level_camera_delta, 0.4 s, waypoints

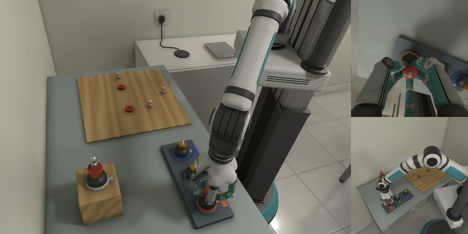R 143 590 403, 1 100 0, 21 -1 98, 29, tips 0 -21 147, 22 -7 147, 14 19 147, -13 18 146, -21 -7 146. Base. Camera 668, 5 64 77, 100 -8 0

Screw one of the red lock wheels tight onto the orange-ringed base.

R500501500500495501499t500499500i501500501m500500501r500501500l499500500 B500500500
